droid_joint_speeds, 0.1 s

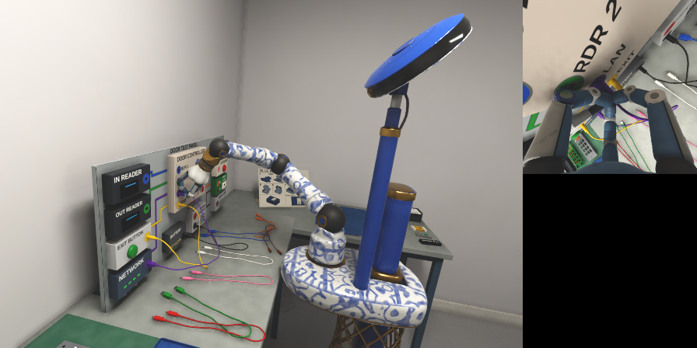R joints 41 64 103 90 89 -82 49, 652 63 286, 56 -2 -83, -83 -8 -56, 0, tips 0 -4 129, 7 7 134, -9 6 134. Torso joints 573. Base. Camera 137 1055 663, 19 -95 -24, -97 -22 8

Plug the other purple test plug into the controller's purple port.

[0.04, -0.02, 0.04, 0.01, 0.03, -0.02, -0.01, 0.92, 0.000, 0.000, 0.000, 0.000, 0.000, 0.000, 0.000, 0.000, 0.000, 0.000, 0.000, 0.000, 0.00]
